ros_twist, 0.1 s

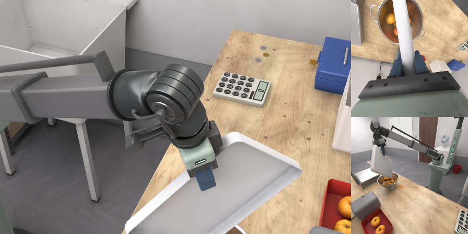R 941 -200 379, 16 24 -96, -60 80 9, 29. Camera 1088 -752 1004, -26 71 -65, 94 35 1

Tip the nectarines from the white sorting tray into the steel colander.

twist: {linear: {x: 0.000, y: -0.002, z: -0.005}, angular: {x: 0.00, y: 0.00, z: 0.00}}
gripper: {position: 0.000}
